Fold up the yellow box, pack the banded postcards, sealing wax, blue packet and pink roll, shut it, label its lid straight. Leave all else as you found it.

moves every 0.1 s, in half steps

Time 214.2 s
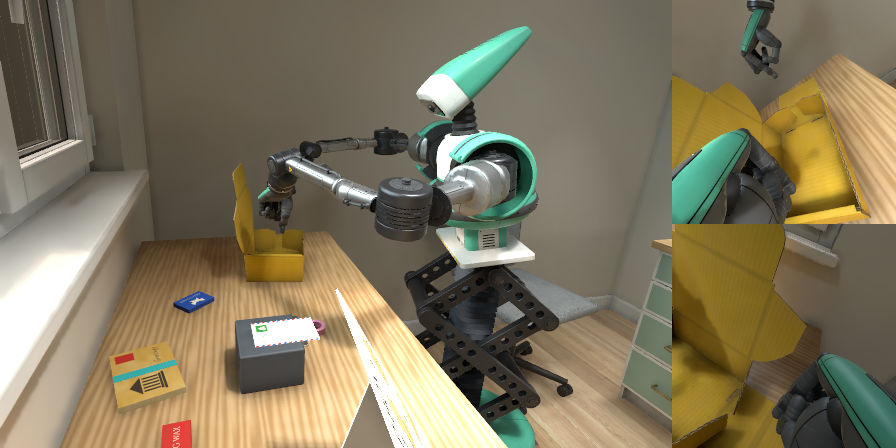C517 R459593574503595469404494474000t521544580i517548624m506544575r490540566l477538559e551545644 L469589506500600500535500406000t521456581i517452625m506457574r490460567l478462560e532550423

Lt497514535i499470505m499490530r500503518l500502510
Lt495541542i501452501m498462547r498481546l499494534
Lt495553527i503456496m498441539r497447551l495464547
Lt497538508i502474496m499449518r498434532l493440532
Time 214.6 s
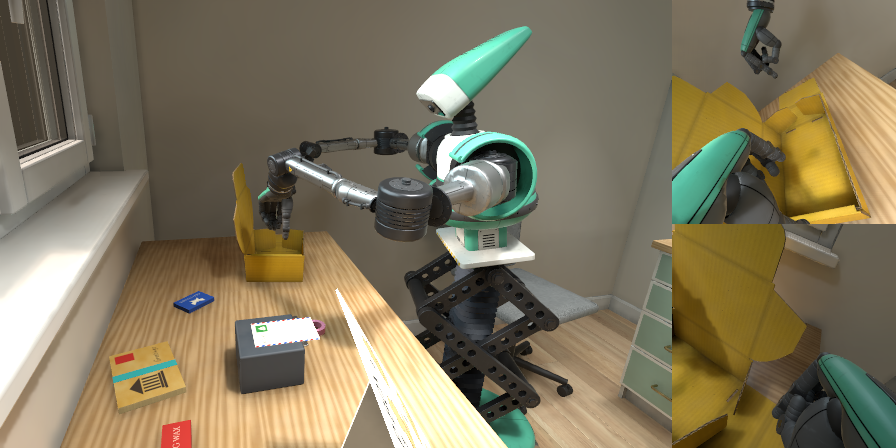C517 R459593574503595469404494474000t521544580i517548624m506544575r490540566l477538559e551545644 L469589506500600500535500406079t516500626i518402626m504410626r487427621l476442605e532550423

Lt499519498i503488497l496444507
Lt500508498m500491499r500482498l498469494
Lr500494499l500488495
Ll500496498
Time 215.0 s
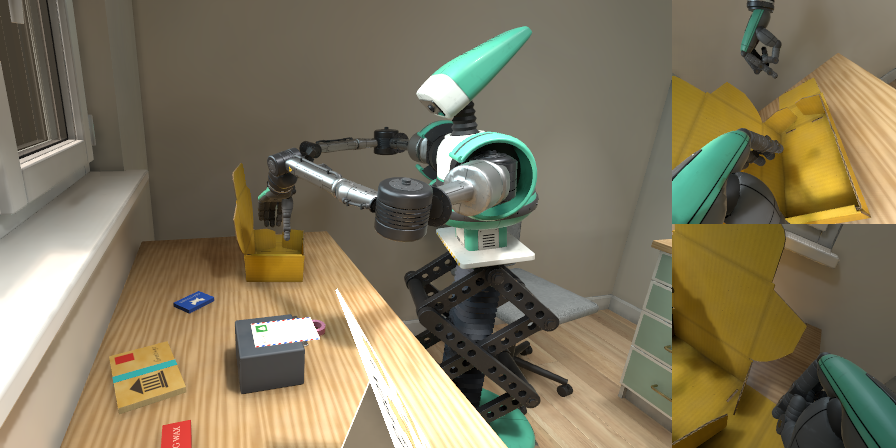C517 R459593574503595469404494474000t521544580i517548624m506544575r490540566l477538559e551545644 L469589506500600500535500406096t515512623i521394624m504394625r487396622l472398603e532550423

L498500502t500495501i500507501m500505500r500504500l500504502
L496504506t500489501i500512501m500511500r500511500l500509504
L492508512t500488501i500514501m500513500r500511500
L490510514t500487500i501512500m500512500r500511500l500506503
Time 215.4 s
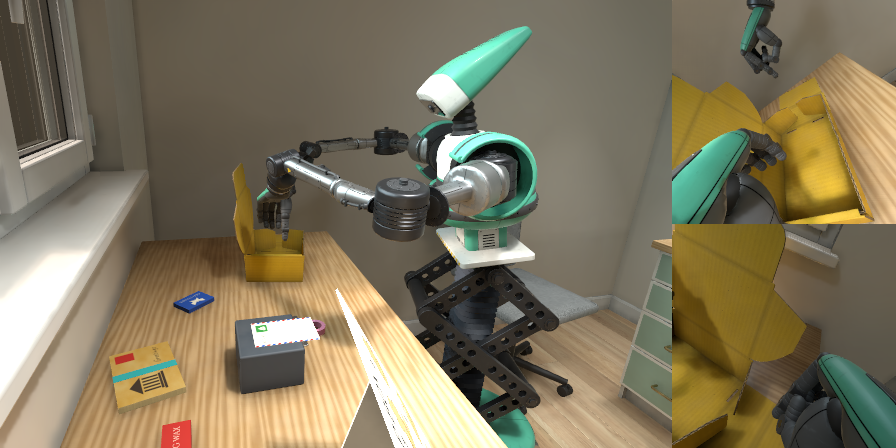C517 R459593574503595469404494474000t521544580i517548624m506544575r490540566l477538559e551545644 L468590508500600500535500406078t515500624i521408626m504406625r487405622l472405607e532550424

L490508514t500488500i500512500m500512500r500511500l501507503
L490508512t500488500i500511500m500512500r500511500l501511502
L490508512t500488500i500510500m500512500r500511500l501513501
L490508512t500496500i500505500m500505500r500505500
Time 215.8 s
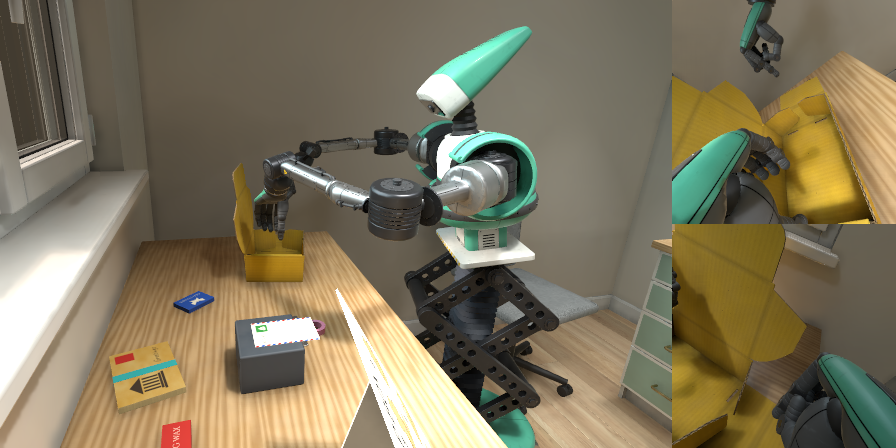C517 R459593574503595469404494474000t521544580i517548624m506544575r490540566l477538559e551545644 L466592510500600500535500406052t515487624i521421626m504419625r487418622l473418610e529551427

L490508512t500497500i500503500m500504500r500505500
L492510512t500502500m501500500
L490510512t500496500i500503500m500502500
L490508512t499500500i500501500m500501500
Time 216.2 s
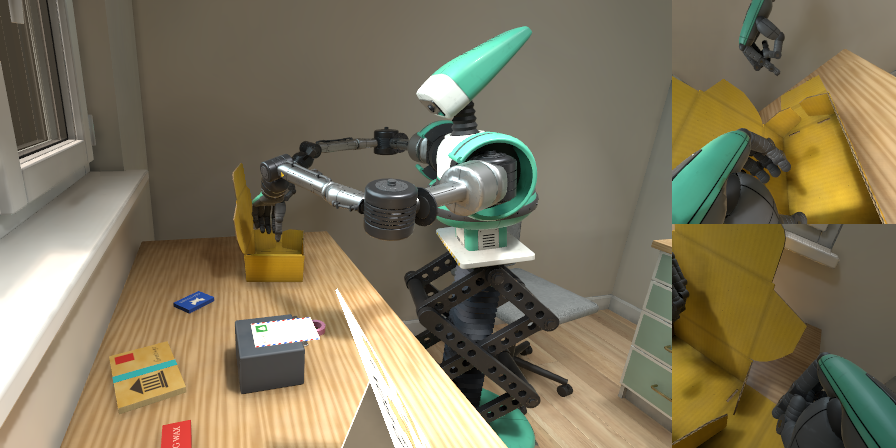C517 R459593574503595469404494474000t521544580i517548624m506544575r490540566l477538559e551545644 L463594513500600500535500406045t515484624i521425626m504423625r488423622l473421609e528552430

L492506512t500497500i500501500
Lt500499500i500499500m500501500
hold
hold
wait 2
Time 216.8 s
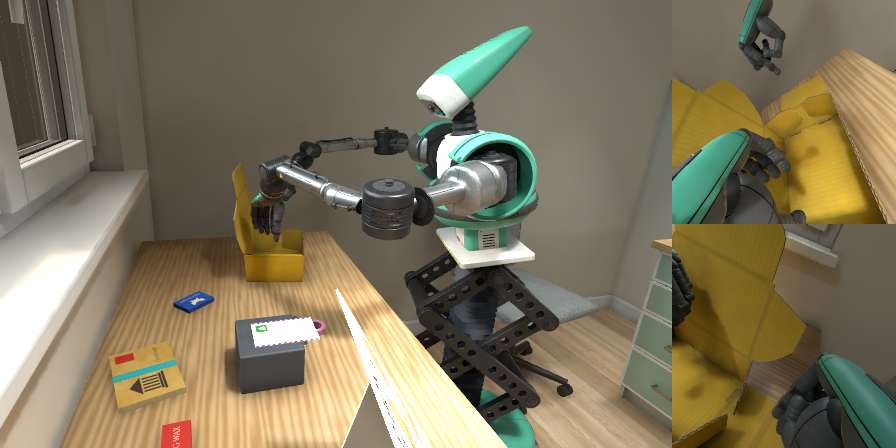C517 R459593574503595469404494474000t521544580i517548624m506544575r490540566l477538559e551545644 L462594514500600500535500406044t515483624i521424626m504424625r488423622l473421609e527552431

Rt500500505i499506502
Rt499495525i498524505
Rt496473541i497541503l501500500
Rt495449535i499548497
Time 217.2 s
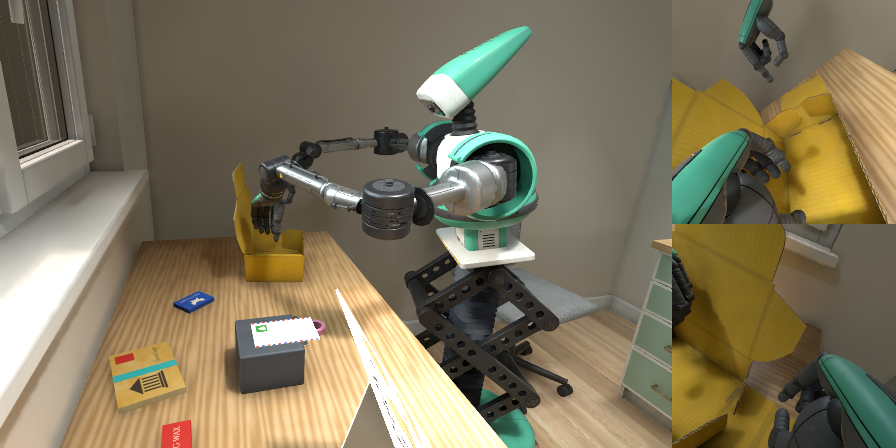C517 R459593574503595469404494474004t519538606i515571629m506544575r490540566l478539559e551545644 L462594514500600500535500406044t515483624i521424626m504424625r488423622l473421609e527552431

Rt496453518i500535495
Rt498470502
Rt499487498
Rl501501500
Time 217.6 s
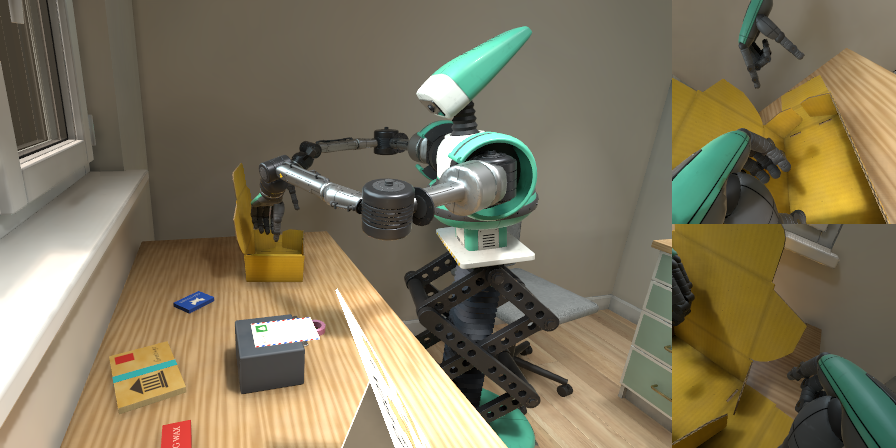C517 R459593574503595469404494474071t515488623i515605624m506544575r490540566l478539560e551545644 L462594514500600500535500406044t515483624i521424626m504424625r488423622l473421609e527552431

hold
R500500500500502498500t500502501i500498501 L500502500
R502524496496508496500t500504501i500495501 L500530500
R502554490494518494500t500504501 L502568498
R502574486492522492500t500503501i500497501 L502594498500502500500e506534502
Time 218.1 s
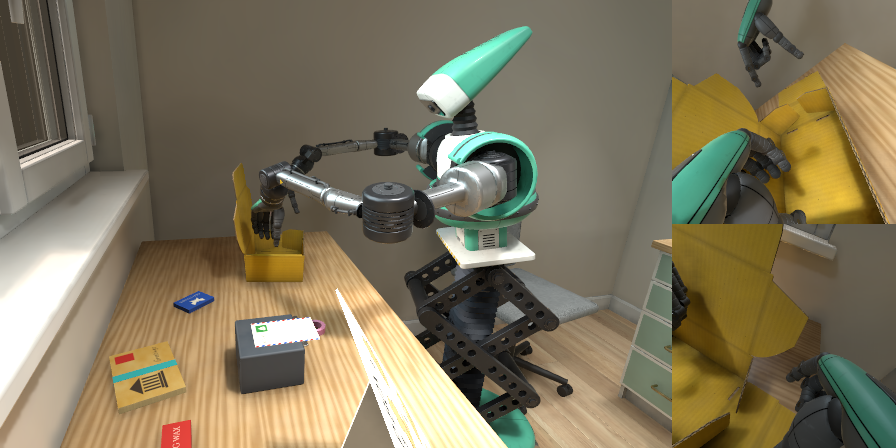C517 R459598573503594467402496480066t515491624i515600625m506544575r490540566l479539559e551547644 L463601514500600500535500406044t515483624i521424626m504424625r488423622l473421609e527555431

R502572484492524492500t500507502i500493502m500500498r500500499l500500499 L502596498e506532504
R504560478494516494500t500503500i500499500m500500499r500501500l500499500 L502584498
R506544468498508498500t500503501i500495501r500500499l501500500 L504572500
R504524474t500508501i500491501m500500498r500500497l500500498 L502552500
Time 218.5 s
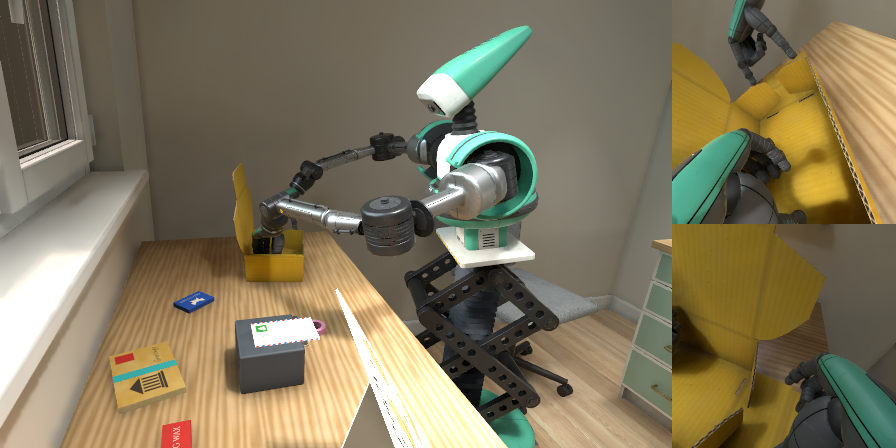C517 R460609569503593463400500491059t515496625i515596626m506544573r490540566l479539559e548550642 L463617513500600500534500406044t515483624i521424626m504424625r488423622l473421609e528561432

R502510484t500499499i500503499m500500501r500500501l500500501 L500536500
R502500474r500500501l500500501 L500524496
R502502448 Lt499499500
R502502428 Li500498500
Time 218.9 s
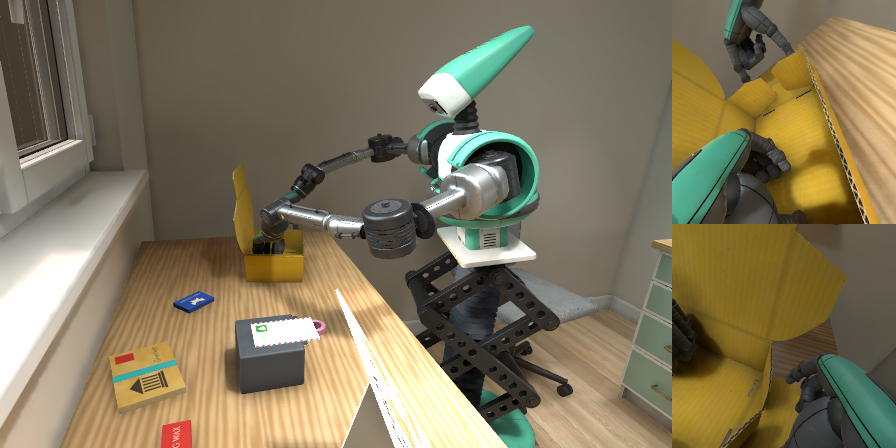C517 R461611562503593463400499492061t515496624i515599625m506544574r490540566l479539560e545552639 L463620514499600500534501406044t515484624i521425625m504424625r488423622l473421609e528563433

R502502424500500498500t500499500e464504470 Lt499498500
R502500428e464502470 L502524496
R502500430e466504468 Li500497501m500499501
R504500430e468508468 Lt499497500
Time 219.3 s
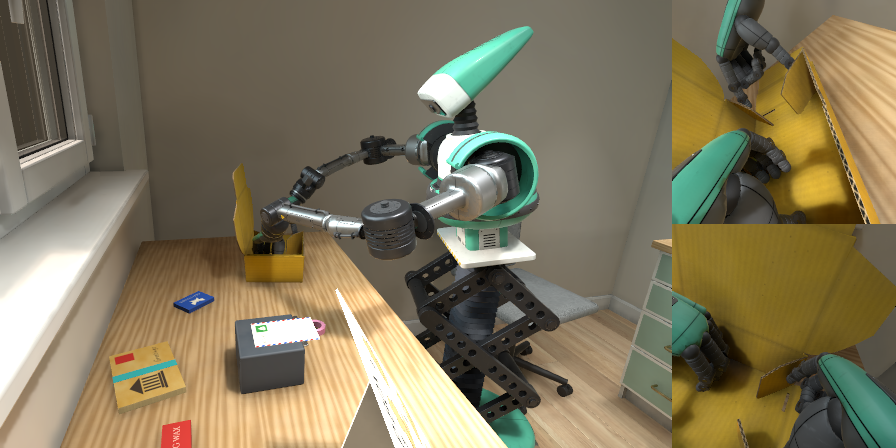C517 R462612550503593463400500492062t512495624i514599625m506544574r490540566l479539560e538553633 L463620514500600500534500406044t515484624i521425625m504425625r488423622l473421609e528563433

R502498434t504499500e472506468
R500502480e492502492
R494500540t503498500e520494522 Li500496501
R490502580i501501500e538492542 Lt499497500
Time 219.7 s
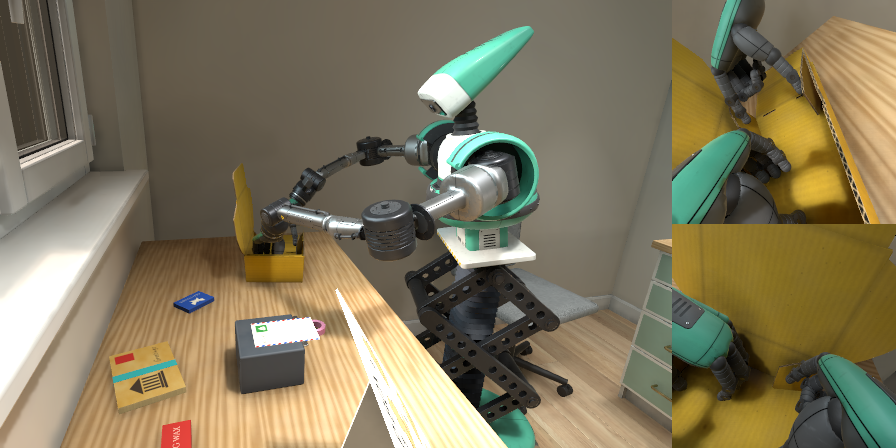C517 R462612543503593463400500492061t516495625i515599625m506544574r490540566l479539560e536553631 L463620514499600501534501406044t515483624i521425625m504424625r488423622l473421609e528563433

R488500588e542490542
R490502586t500498500e542490538 Li499496500
R490500584t499500500e540488534
R492500558i499500500 Lt498496500i499495500
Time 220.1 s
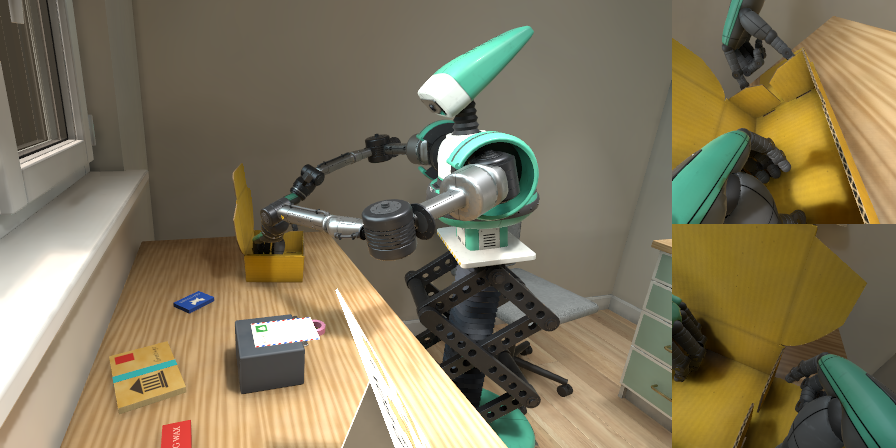C517 R461611559503593463400500492064t517493625i516600625m506544574r490540566l479539560e544551639 L463620514499600501534501406044t515483624i521425625m504424625r488423622l473421609e528563433

R494502526 Lm500499501
Rt499500500 Li500496501
Rt499500500
hold
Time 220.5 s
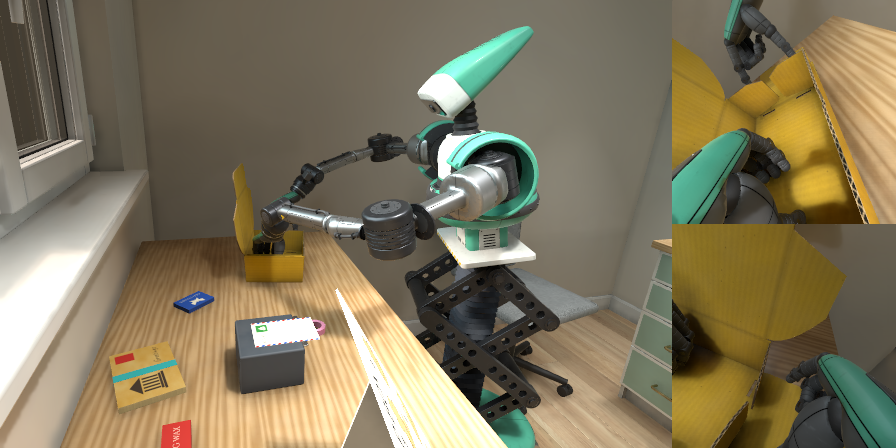C517 R460611564503593463400500492063t515494625i515600625m506544574r490540566l479539560e546551640 L463620514499600501534501406044t515483624i520423625m504424625r488423622l473421609e528563433

hold
Li501497500
R494504500 Lt498496500
hold
R494504500
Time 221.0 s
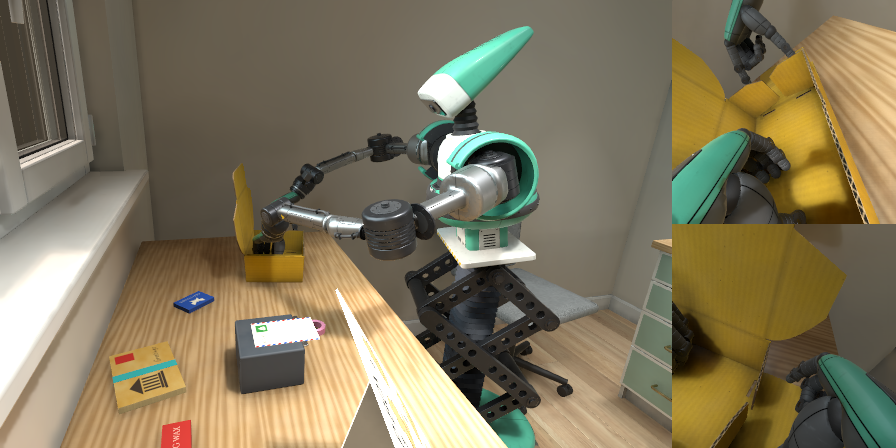C517 R460612564503593463400500492063t515494625i515600625m506544574r490540566l479539560e546551640 L463620514499600500534501406045t515483625i521423625m504424625r488423622l473421609e528563433

hold
hold
R492500538500494502500t500503500i500495500 Li500499501
R488498572502486504500t500509500i500489499
R486498574504478508500t500510497i500488494
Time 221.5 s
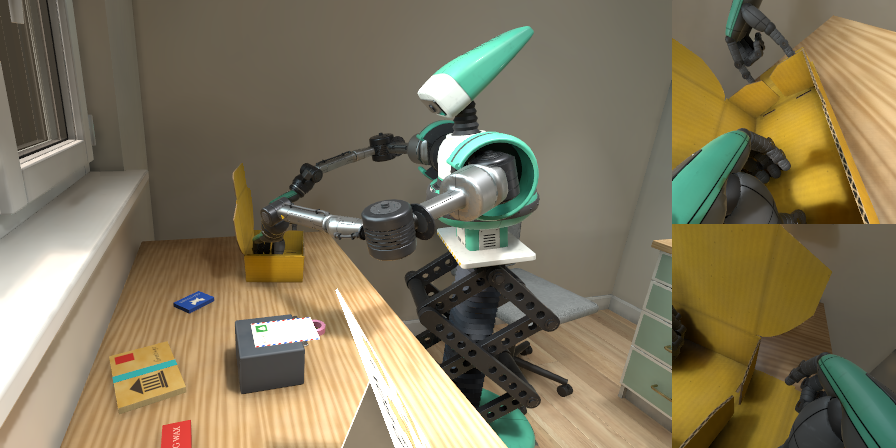C517 R459612569503593463401499489058t515496625i515596626m506544574r490540566l479539560e549551642 L463620514499600501534501406045t515483625i521423626m504424625r488423622l473421609e528563433

R486498546506470512500t500510492i500488487 Li500499500
R486500528508464514500t500510486i501489484 Lm500498500
R486500522508462514500t501510485i500497492
R486502522508462514500t500505491i501498495 Lt498495499
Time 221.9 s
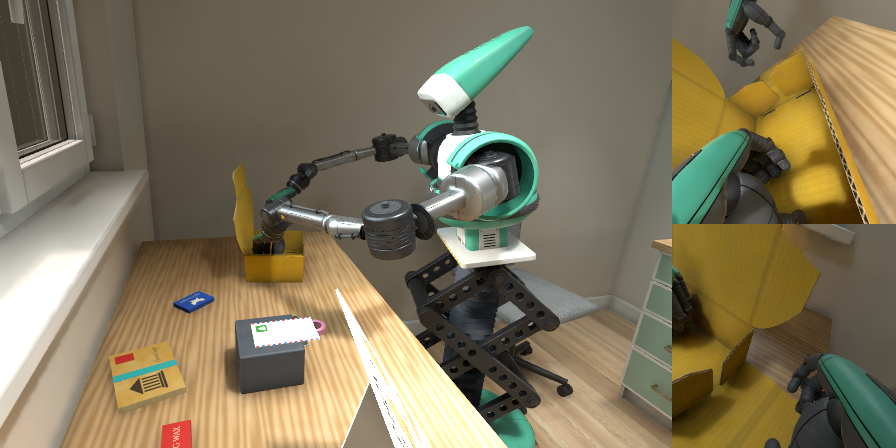C517 R457611579503595469407491465033t516513612i516578610m506544574r490540566l479539560e550551643 L463620514499600500534501406045t515483625i521423626m504424625r488423622l473421609e528563433

R486502520508464514500t499502498i500500499 Li501500500
R488502520508464514500t500505500i501495498m500500498r500500498l500500499
R488502520508462512500t500502500i500499500m501500500r500501500l501500500 Li500501500
R490504520508462512500t500505498i500496499m500500498r500500499l500500499 Li500501500
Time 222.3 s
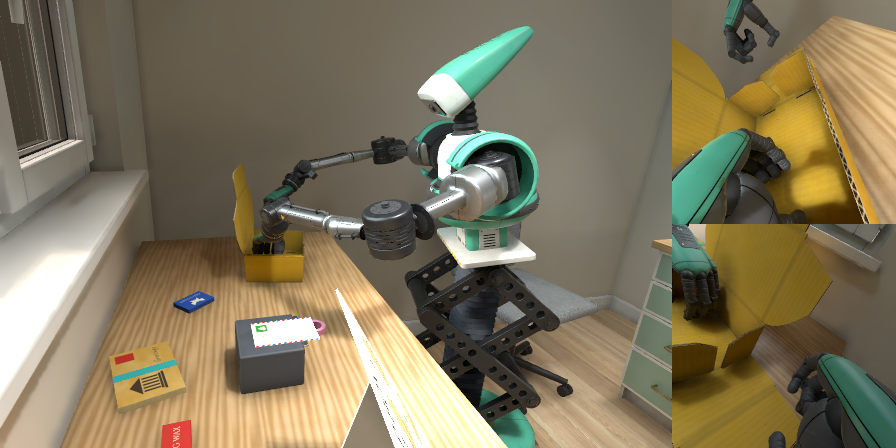C517 R455611583501597474420485442027t516518609i516576608m506544573r490540565l479539559e549554642 L463620514499600501534501406045t515483624i521423625m504424625r488423622l473421609e528563433

R490504516508462512500t501499498i500501499m500500501r500500501l500500501
R494506512508462510500
R496508510508462508500t500498499e480504484 Li500502500
R498510508506462506500i500501500 Lt497494500
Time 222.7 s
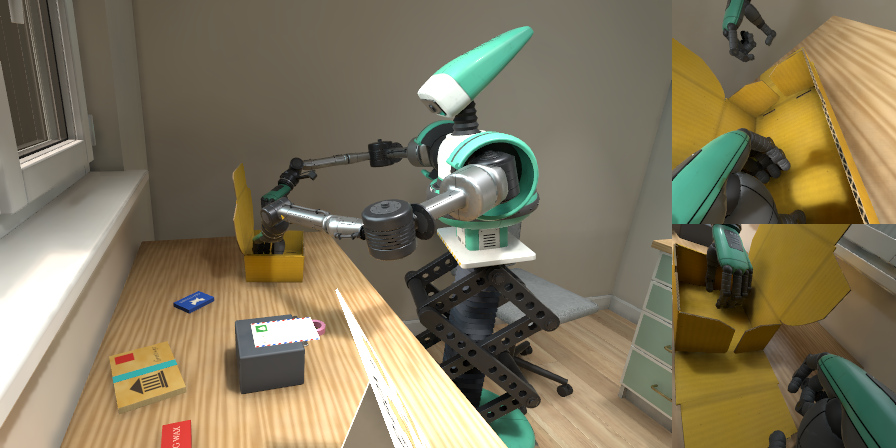C517 R454611586500598479437484424028t516517607i516576607m506544574r490540566l478539560e546556639 L463620514499600501534501406045t515483624i521423625m504424625r488423622l473421609e528563433

R500508508506462506500
R504512504508460504500
R502512504508460504500
R502512502508460504500 Li500503501
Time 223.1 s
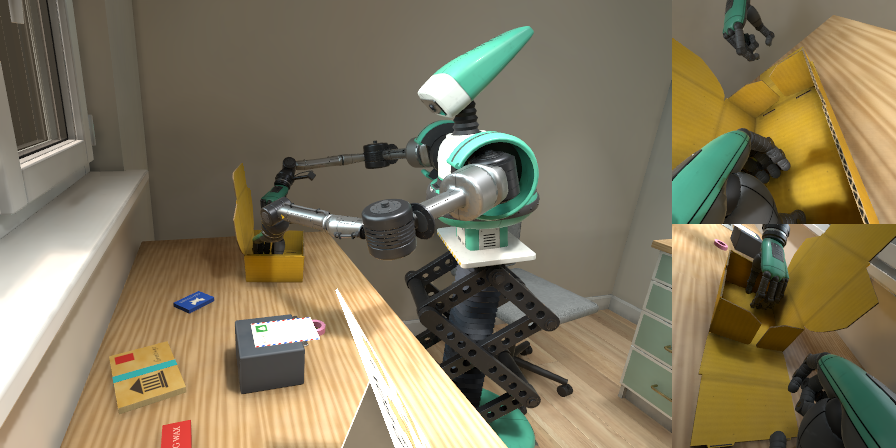C517 R455613587501599484461485409028t516517607i516577607m506544574r490540566l478539560e541558635 L463620514500600500534500406045t515483625i521423625m504424625r488423622l473421609e528563433

R504512502506462504500
R504512502506462504500 Lm500499501
R504512504508462504500
R504512502508462504500 Li500502500m500501500
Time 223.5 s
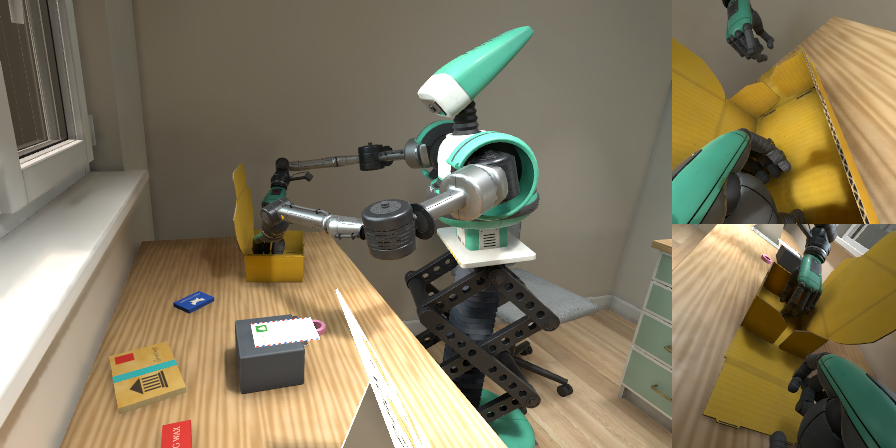C517 R457615588501599489491490401028t516517607i516577607m506544574r490540566l478539560e536559629 L463620514499600501534501406043t514482625i521424626m504423626r488423622l473421609e528563433

R504510502508464502500e474494472 Lt499496500
R502508500504476502500e482492482
R498504500502490500500
Lt500496499i501502499
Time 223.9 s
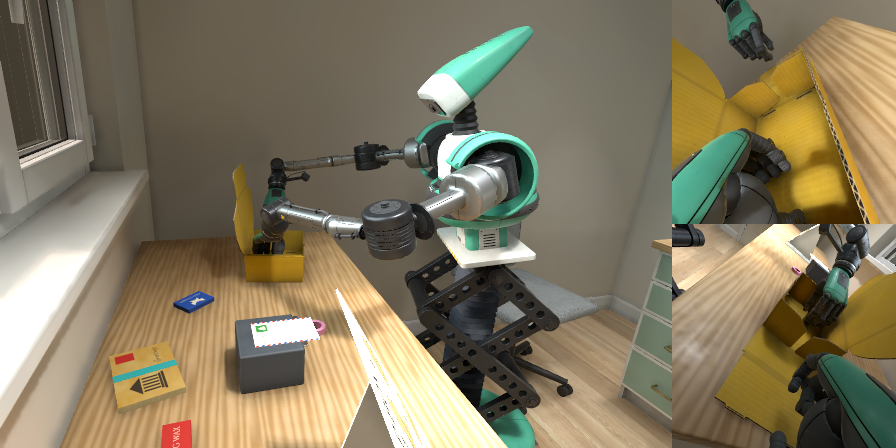C517 R458617589500600493508493401028t516517607i516577607m506544574r490540566l478539560e532558625 L463620514499600501534501406043t514482625i521424626m504423626r488423622l473421609e528563433

Lm500501500
R498506500
R500526496
R504548494 Lt500496500i500501500
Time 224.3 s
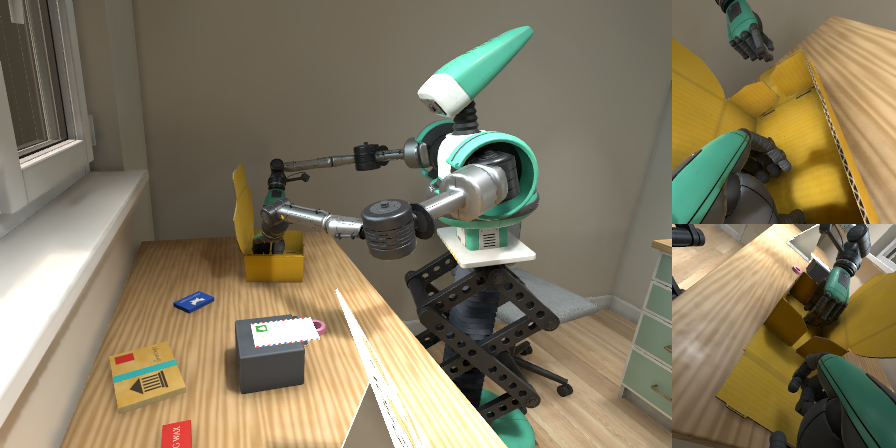C517 R458617589501600493508493401028t516517607i516577607m506544574r490540566l478539560e532559625 L463620514499600501534501406043t514482624i522425625m504423625r488423622l473421609e528563433

R504552494 Lm500502500
R500540498 Li499501500
R498522498
Lt501496500i499500500
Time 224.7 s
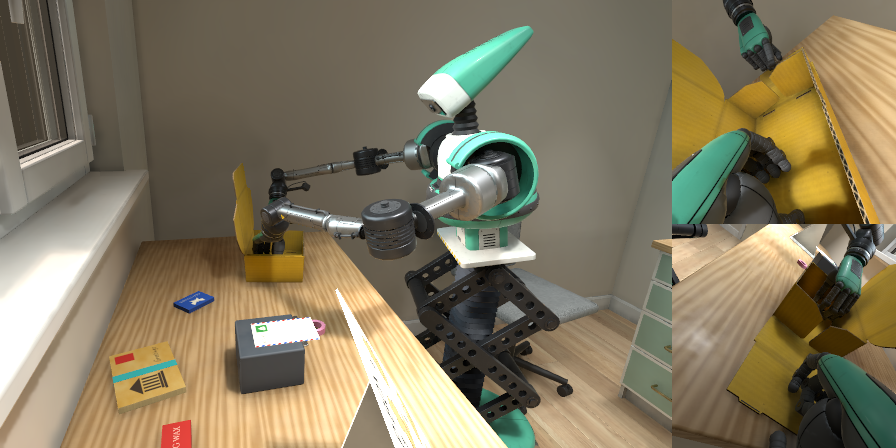C517 R458626588501600493508493401028t516517606i516577607m506544574r490540566l478539560e532562624 L463620514499600500534501406043t514482624i521425625m504423625r488423622l473421609e528563433

R498508498t500499500 Lt501497500
hold
L500524496
R498508494 Lt502497501m500502501
R498506490
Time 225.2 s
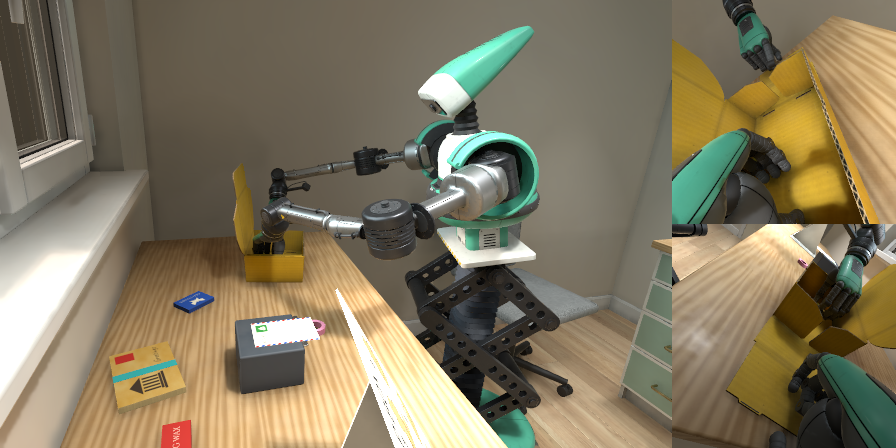C517 R458626588500600493508493401029t516517607i516577607m506544574r490540566l478539560e532562624 L463620514499600500534501406043t514482624i521424625m504424625r488423622l473421609e528563433

R498506484 L500526496t502498501i500500501
R500506480t500499500 Lt502498500
R500506480
R498506486 Li500499500
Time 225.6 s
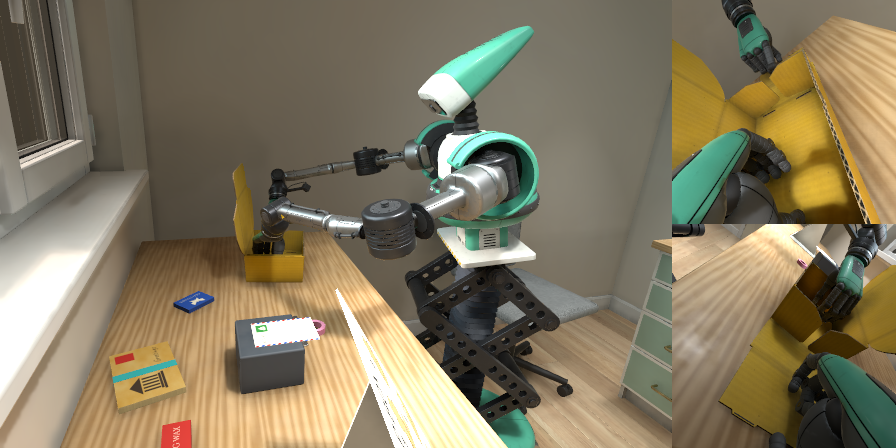C517 R459625585500600494508494401030t516516607i516577607m506544574r490540566l478539560e532562624 L463620514499600500534501406043t515482625i521425626m504425626r488423622l473421609e528563433

R498508490
Lm499500500
Rt500501500 Lt502497500i500498500
hold
Rt500502500 Lt503498500
R498506494 Lm500499500
R498504494496500498500t500503499
R498498496486500498500 Li500498500
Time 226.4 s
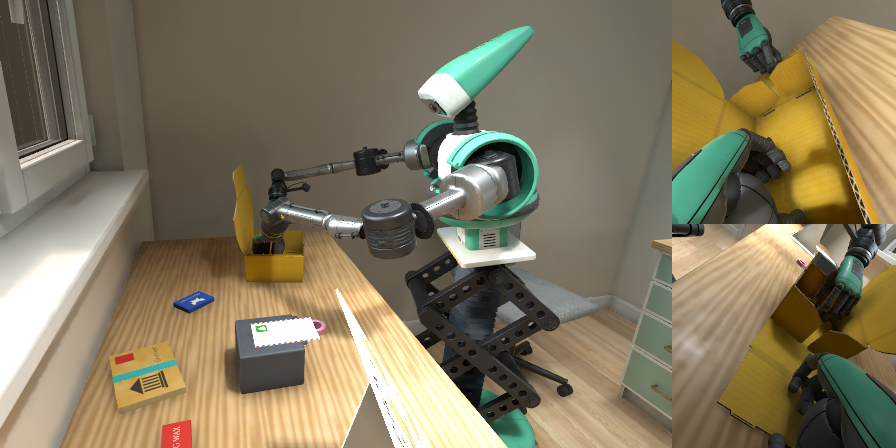C517 R459625584500600493508493401030t516515607i516577607m506544574r490540566l478539560e532562624 L462620514499600500534500406043t515482624i521424625m504425625r488423622l473421609e528563433

R498490496472500498500
R498484496466500496500
R498478496464500496500 Lm500499501
R498472492468500496500t500503498 Li500498501
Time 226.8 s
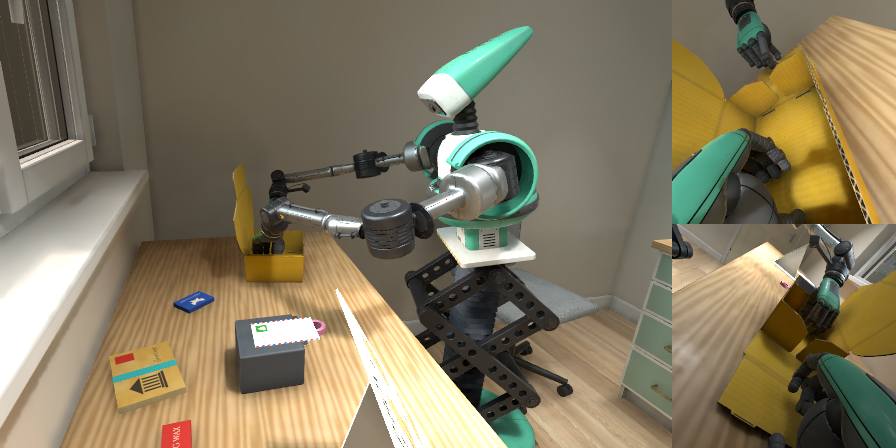C517 R459622585502596473507473404030t516515608i516577607m506544574r490540566l478539560e532565622 L462620514499600500534500406043t515482624i521424625m504425625r488423622l473421609e528563433

R500466488474498498500
R500458478484498498500t500504498 L502526496500500498500m500498501
R500454466e504484514
R500456460502500500500
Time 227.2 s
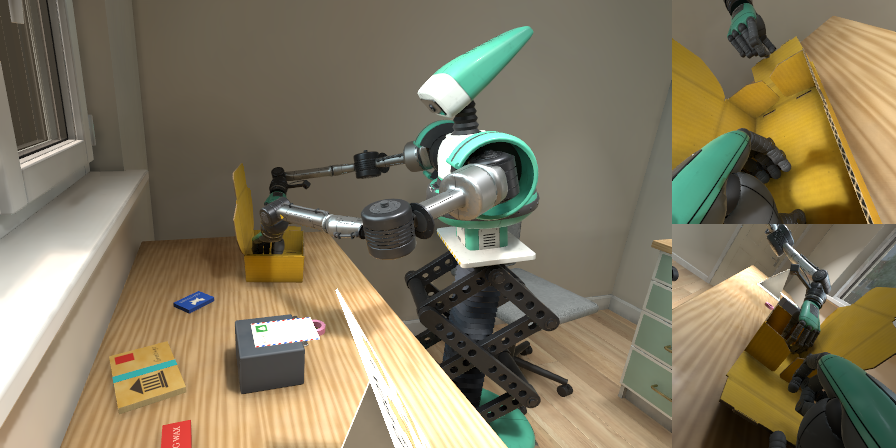C517 R459614582503592462507462408028t516517606i516577607m506544574r490540566l478539560e533564623 L462620514499600500534501406043t515482624i521425625m504425625r488423622l473421609e528563433

R500464454506500500500t499502499 Lm500497501
R502474450508500500500 Li499497501
R502480450508500500500t499500500
R500484462510498500500
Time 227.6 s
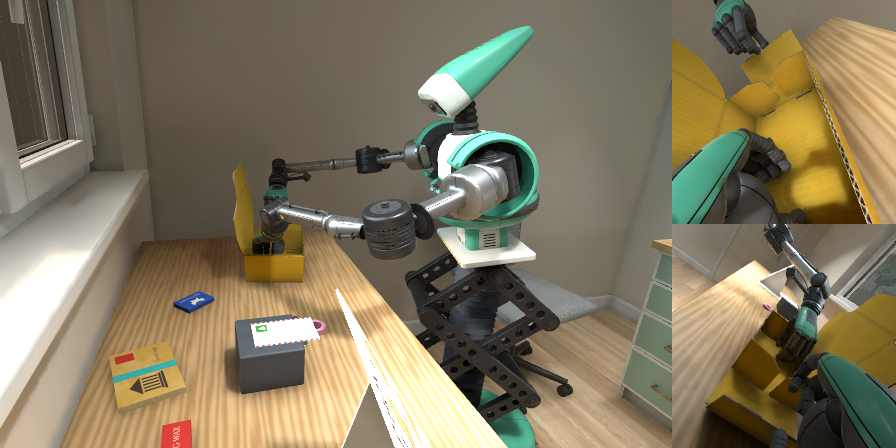C517 R460607574502594467507467406026t516519606i516577607m506544574r490540566l478539560e534561626 L462620514499600501534501406043t515482624i521424626m504424625r488423622l473421609e528563433

R498480472514500500500t500499500 L502526496t502499500
R498468468518500500500t500499500
R500458454522500502500
R502454432526500502500t500499500e480458486 Lt502500501
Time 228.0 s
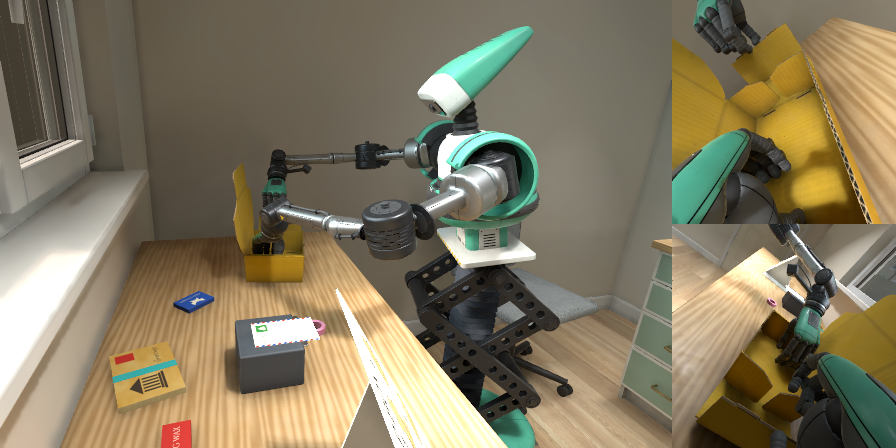C517 R460601567501598479507479403028t516518606i516577607m506544574r490540566l478539560e532557626 L462620514499600501534501406043t515482624i521424626m504424625r488423622l473421609e528563433

R504456416528500502500t500499500e472456474 Li499497500
R504468404526500502500e466462460
R504484398524500502500t500499500e464474450
R504500398518500500500e464482444 Lt502501500i499498500m499498500
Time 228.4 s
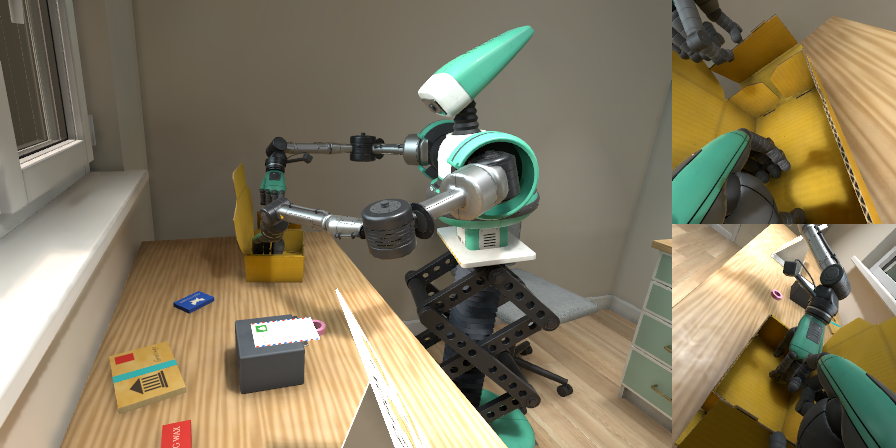C517 R461594552500600495507495400029t516517607i516577607m506544574r490540566l478539560e526549619 L462620514500600500534501406043t515481625i521423626m504424625r488423622l473421609e528563433

R504510404512500500500e468490444
R502518418506500500500 Li500499500
R502518438 Lt502501500m500498501
R498510492
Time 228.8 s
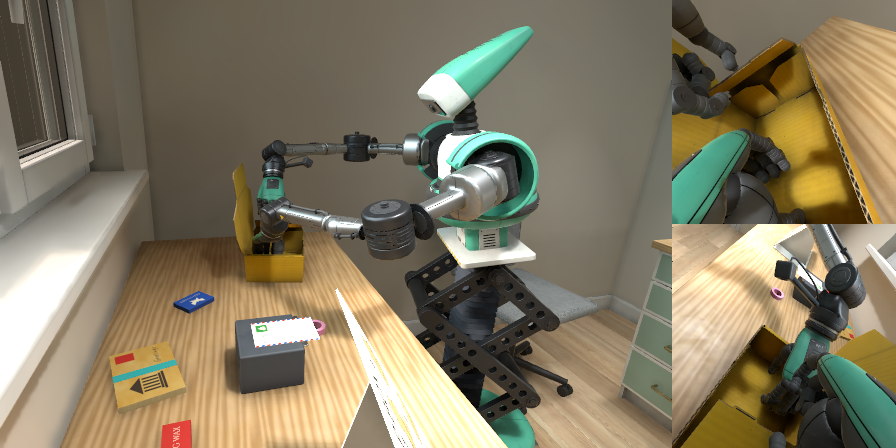C517 R463596533500600504508504400029t516516607i516577607m506544574r490540566l478539560e521548609 L462620514500600501534501406044t515482624i521423625m504423625r488423622l473421609e528563433

R494494546498500500500
R490484578496500500500 Lt501501501
R490484580 Lt501502501
R490494576496500498500e522498540
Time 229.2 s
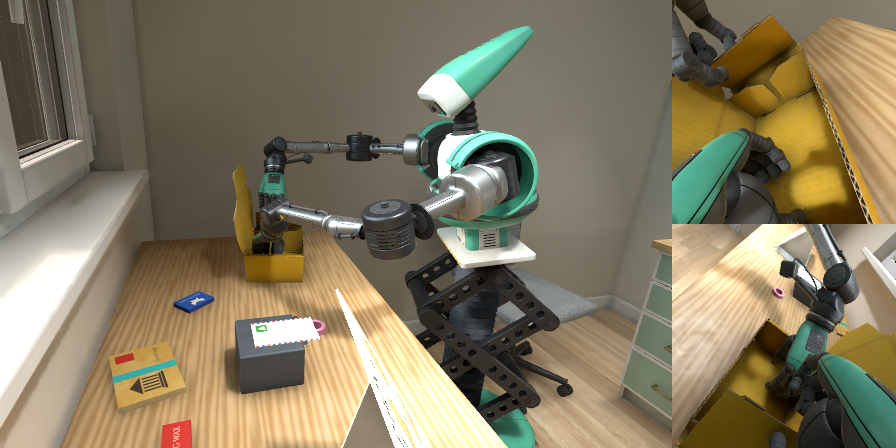C517 R462594543499600502508502400029t516516607i516577607m506544574r490540566l478539560e524549616 L462620514499600501534501406044t515482624i521423625m504424625r488423622l473421609e528563433

R490506570494500498500e522500536 Li500499500
R492512568492500498500t500501500
R492510568490500498500 Li500500501
R492492564484500498500
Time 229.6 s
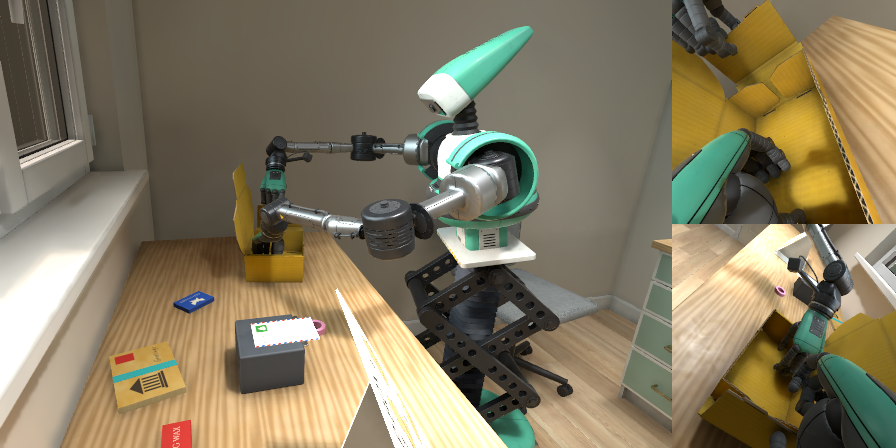C517 R461595557500600498508498400029t516517607i516577607m506544574r490540566l478539560e529550623 L462620514499600500534501406044t515482624i521423625m504424625r488423622l473421609e528563433

R492470558478500498500
R488448554480502498500 Lm500499501
R484440556486504498500t500499500 Lt500502501
R480440564494504498500 Li500499500
